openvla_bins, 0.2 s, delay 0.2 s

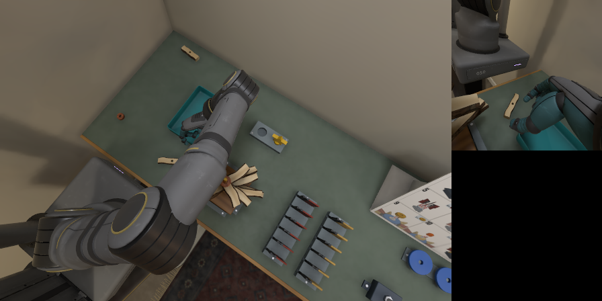R -87 -20 582, -6 62 78, -99 -16 5, 24, tips 13 14 105, 13 65 106, 5 36 62. Base. Camera 729, 0 -23 -97

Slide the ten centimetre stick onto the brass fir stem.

118 131 136 127 121 99 75 128 128 128 128 128 128 128 128 128 128 128 128
